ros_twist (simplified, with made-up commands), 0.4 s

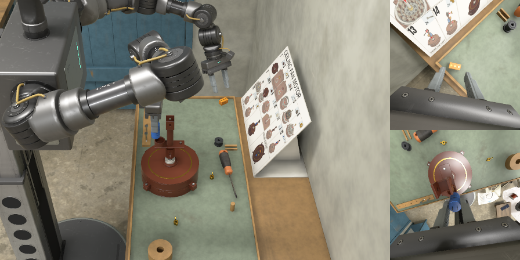R 359 -26 256, 0 0 -100, -6 -100 0, 26. L 606 387 78, 24 -37 -90, -83 -55 0, 46. Base. Camera 405 -1148 1294, 5 73 -69, 100 -4 4

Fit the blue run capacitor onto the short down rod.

right_twist: {linear: {x: 0.018, y: 0.019, z: -0.023}, angular: {x: 0.00, y: 0.01, z: 0.10}}
right_gripper: {position: 0.021}
left_twist: {linear: {x: 0.000, y: 0.000, z: 0.000}, angular: {x: 0.00, y: 0.00, z: 0.00}}
left_gripper: {position: 0.046}
cmd_vel: {linear: {x: 0.000, y: 0.000}, angular: {z: 0.000}}
